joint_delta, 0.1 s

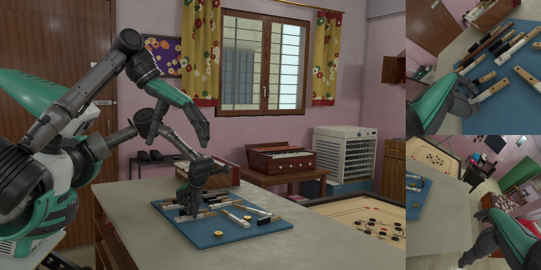R joints 142 56 -75 98 -87 105 -138, 482 -241 358, 0 0 -100, 100 0 0, 96, tips 15 -12 123, 21 106 124, 4 106 125, -13 107 122, -28 104 102. L joints 136 19 -128 88 115 -104 170, 514 164 36, 1 0 -100, 44 -90 0, 19, tips 15 -30 124, 24 -64 125, 6 -64 126, -10 -40 66, -21 -40 59. Torso joints 146. Base. Camera 529 -940 466, 1 99 -13, 100 -1 2

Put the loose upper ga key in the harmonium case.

L493500498501496506503490t499495500i500505500m500505500r500500500l499500499 B500500500
